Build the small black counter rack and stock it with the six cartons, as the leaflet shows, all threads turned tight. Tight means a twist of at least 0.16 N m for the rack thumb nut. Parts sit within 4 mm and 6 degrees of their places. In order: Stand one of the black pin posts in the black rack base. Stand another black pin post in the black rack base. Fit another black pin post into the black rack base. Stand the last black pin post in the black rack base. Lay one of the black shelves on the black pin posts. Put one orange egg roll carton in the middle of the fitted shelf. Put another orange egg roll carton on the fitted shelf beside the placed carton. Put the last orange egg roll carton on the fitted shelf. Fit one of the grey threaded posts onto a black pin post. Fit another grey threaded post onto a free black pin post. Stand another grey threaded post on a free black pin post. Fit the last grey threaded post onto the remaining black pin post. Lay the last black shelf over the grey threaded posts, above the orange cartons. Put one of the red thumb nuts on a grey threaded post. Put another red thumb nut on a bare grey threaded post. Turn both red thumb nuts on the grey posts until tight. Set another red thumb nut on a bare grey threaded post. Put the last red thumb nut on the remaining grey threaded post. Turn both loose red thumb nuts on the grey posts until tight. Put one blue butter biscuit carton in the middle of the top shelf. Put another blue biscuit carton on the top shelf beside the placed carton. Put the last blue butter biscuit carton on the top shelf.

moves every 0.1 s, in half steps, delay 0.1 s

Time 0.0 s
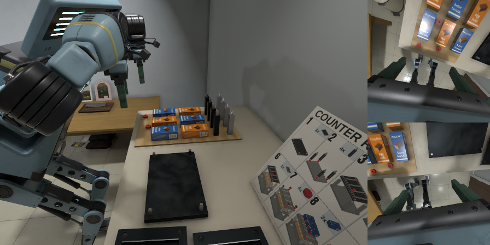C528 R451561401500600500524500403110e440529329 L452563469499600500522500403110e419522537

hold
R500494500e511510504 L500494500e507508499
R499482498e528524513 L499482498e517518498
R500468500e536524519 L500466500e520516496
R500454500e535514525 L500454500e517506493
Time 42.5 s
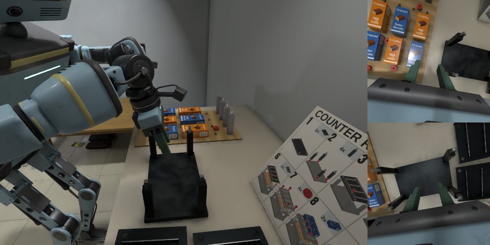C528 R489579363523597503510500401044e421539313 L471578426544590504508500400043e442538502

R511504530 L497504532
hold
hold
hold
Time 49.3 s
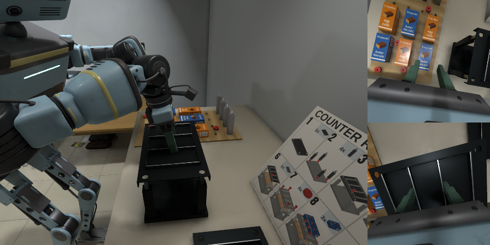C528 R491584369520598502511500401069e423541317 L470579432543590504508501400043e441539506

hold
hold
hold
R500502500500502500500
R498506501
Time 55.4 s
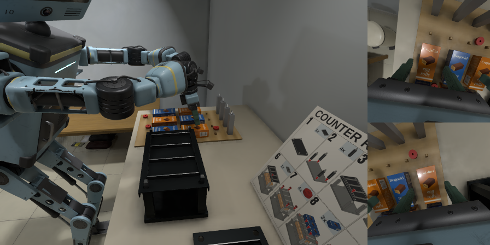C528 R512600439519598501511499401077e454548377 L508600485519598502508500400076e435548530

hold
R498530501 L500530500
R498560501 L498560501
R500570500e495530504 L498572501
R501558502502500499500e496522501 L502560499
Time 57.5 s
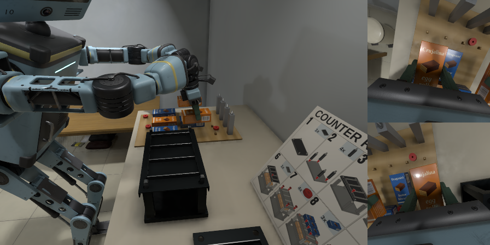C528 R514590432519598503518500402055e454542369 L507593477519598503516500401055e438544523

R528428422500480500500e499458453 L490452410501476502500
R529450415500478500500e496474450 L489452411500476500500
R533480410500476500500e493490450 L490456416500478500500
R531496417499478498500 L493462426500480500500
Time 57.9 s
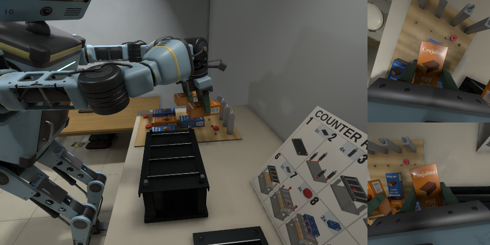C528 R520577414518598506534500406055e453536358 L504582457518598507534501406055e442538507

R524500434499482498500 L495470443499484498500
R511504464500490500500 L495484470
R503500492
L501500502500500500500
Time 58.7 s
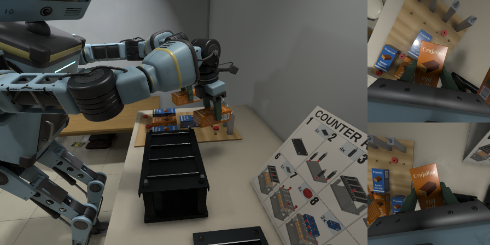C528 R525577402518598508544500410055e453536354 L504577447517598509543500410055e443536499

B499498496
B498493486
B497485472
R499500493 B495478459
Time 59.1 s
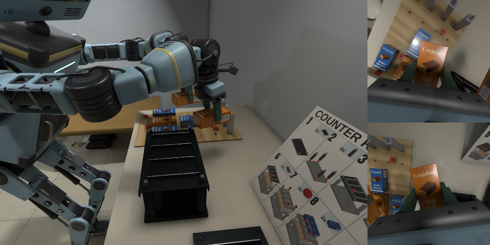C528 R523577396518598507541499409055e449536346 L504577442518598508540500408055e445536492

B493473449
B492470443
B491469441
L498498501 B492471443
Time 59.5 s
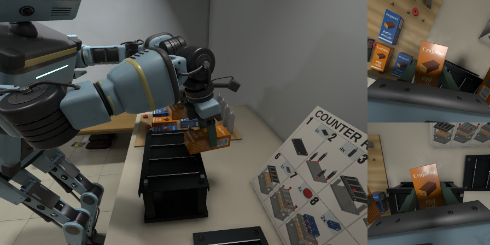C528 R513577355519598505526500403055e430536318 L501577403519598505525500403055e451536462

B493474449
B495479459
B496486473
B498493487
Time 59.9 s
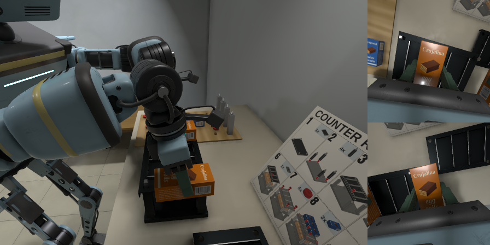C528 R497577321520598503512500401055e413536299 L492577371519598503510501401055e452536439

hold
hold
hold
hold
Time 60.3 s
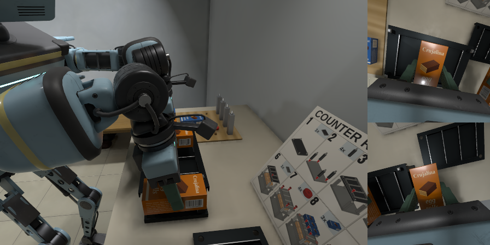C528 R496577319519598502511500401055e412536298 L492577369519598502509500400055e452536438

hold
hold
hold
L499518498
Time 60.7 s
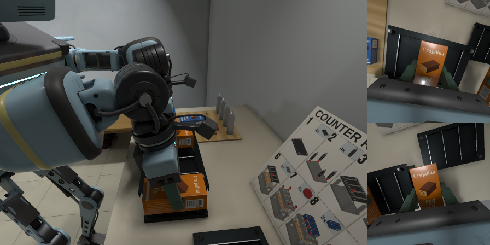C528 R496577319519598502511500401055e412536298 L492577369519598502509500400055e452536438

L497534497500502500500
L497526497
hold
hold
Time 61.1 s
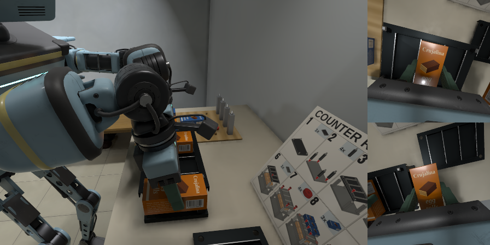C528 R496577319519598502511500401055e412536298 L491582368519598502508500400055e452538438

L498500501
L498504501
L500508500
L500508500
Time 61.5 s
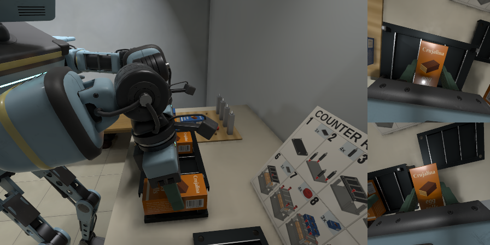C528 R496577319519598502511500401055e412536298 L491583368519598502508500400055e452539438

L500508500
L500508500
L500508500
L500508500
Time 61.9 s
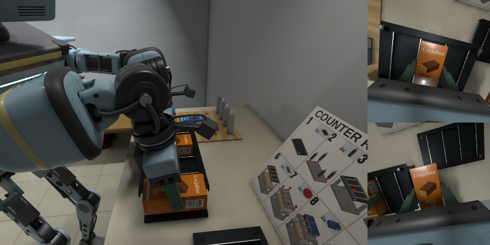C528 R496577319519598502511500401055e412536298 L491585368519598502508500400055e452540438

L500508500
L500508500
L500508500
hold
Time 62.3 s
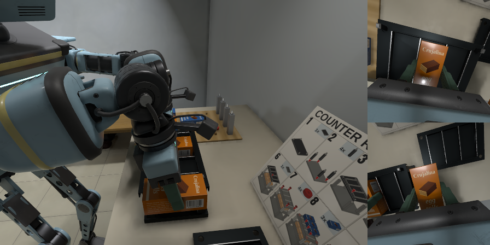C528 R496577319519598502511500401055e412536298 L491587368519598502508500400055e452541439

hold
hold
L500500500502500499503
hold
L498484501
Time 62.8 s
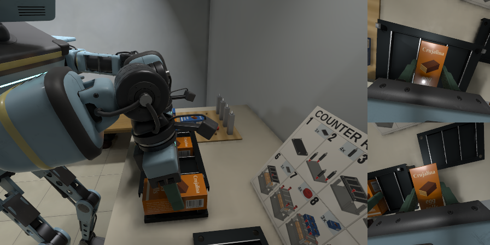C528 R496577319519598502511500401055e412536298 L491587368520598503508501400058e452541438

L498456501
L498438515
L494442545
R498498515 L494458575e518482578
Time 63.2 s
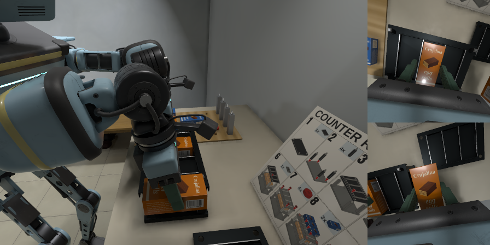C528 R496577319519598502511500401055e412536298 L490575373520598502508501400058e454536443

R496494544 L491482593e516494597
R494490569 L489496600
R493488583 L489500600500498503500
R490490589 L490502589e499500589
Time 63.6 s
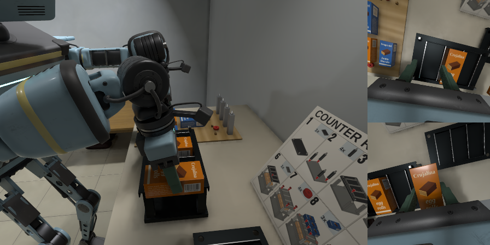C528 R495576332520598502511500401055e414536302 L489573394520598502509500400058e456537465

R490488591 L491502575e493484580
R490488583 L494500551e494486553
R493490568 L497500521
R496494544 L500500503
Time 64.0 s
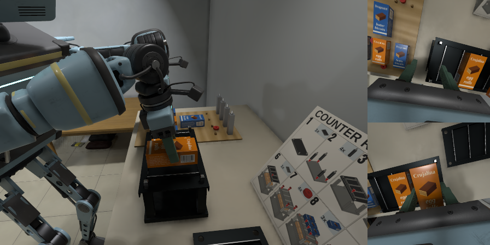C528 R493573350520598502510499401055e418535309 L487573405519598502509501400058e455535477

R499496517
hold
R500500500
hold
R500508497501498502500
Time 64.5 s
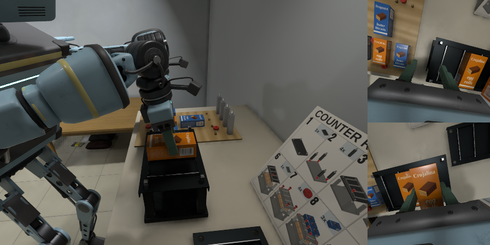C528 R493573353520598502510500401055e418535311 L487573405519598503509501400058e455535476

R500522494
R502532493
R500536497
R500528500
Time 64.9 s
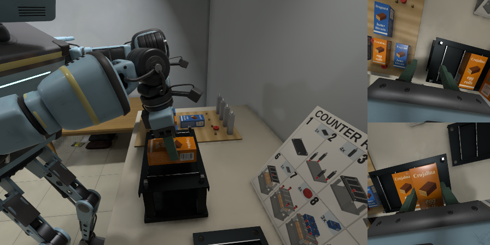C528 R493578351519598502511500401055e418539310 L487573405519598503509501400058e455535476

hold
hold
hold
R500502500
R500506500497502500500
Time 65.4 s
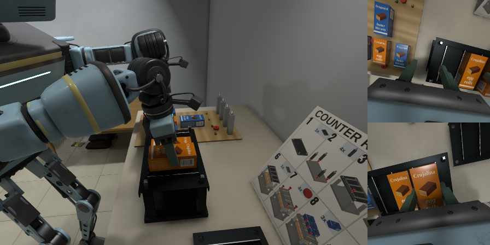C528 R493581352519598502511500401055e418540310 L487573405519598503509501400058e455535476

R500508500e501494502
R500508500
R500506500
hold
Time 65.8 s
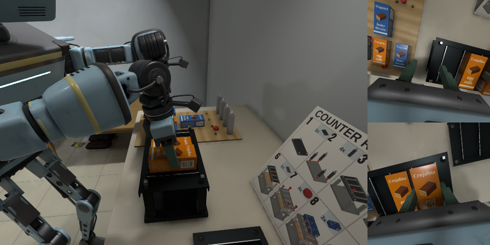C528 R493582352519598501511499401055e418539310 L487573405519598503509501400058e455535476

R500504503
R500504506
R498506504
R500508500
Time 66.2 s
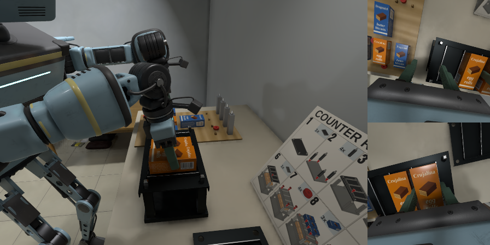C528 R493583352519598501511499401055e418540310 L487573405519598503509501400058e455535476

R500510500
R500510500
R500510500
R500510500
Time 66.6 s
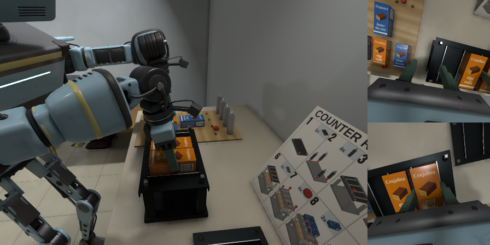C528 R493586352519598501511499401055e418541310 L487573405519598503509501400058e455535476

R500508500
hold
hold
R500502500500500500503 L500500500500500500519
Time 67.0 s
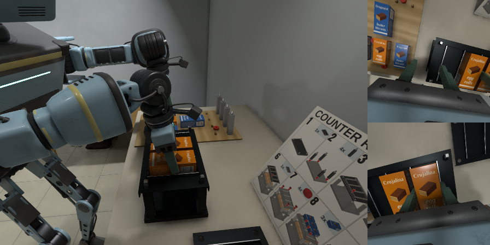C528 R493587352519598501511499401055e418542310 L487573405519598503509501400058e455535476

hold
R500500500
hold
R500496500
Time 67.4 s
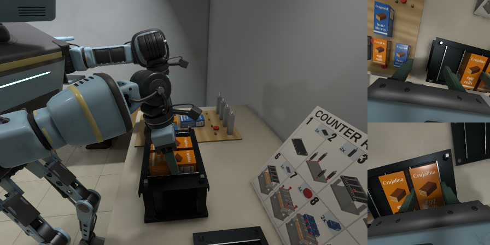C528 R493587352519598501511499401058e418542310 L487573405519598503509501400077e455535476

R500480500
R500462500
R500454500
R500458500 L498502504
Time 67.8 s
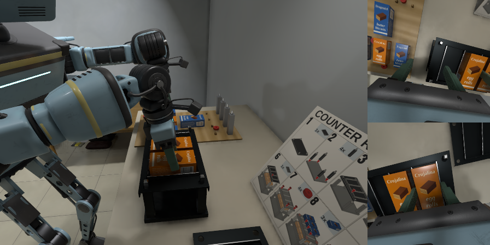C528 R493582352519598501511499401058e418539310 L487573405519598503509501400077e455535476

R498476501 L494514527
L489528555
R501500502 L485538577
L482544588
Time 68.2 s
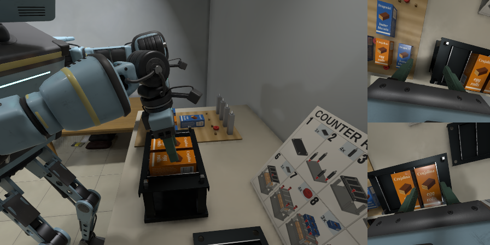C528 R493577352519598501511499401058e418537311 L486577413519598502509501400077e453538487

L481546591500502500500
L481546591e457516591
L480546592
L480546592
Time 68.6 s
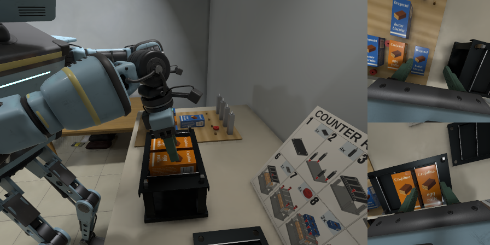C528 R493577352519598501511499401058e418537311 L482587434520598502508500400077e444543507

L481548591
L482544588
L483538574
L488530559
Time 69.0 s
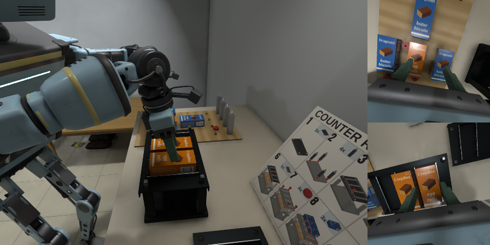C528 R493577352519598501511499401058e418537311 L477597453520598502508500400077e431546523

L494516532
L498504510
hold
hold
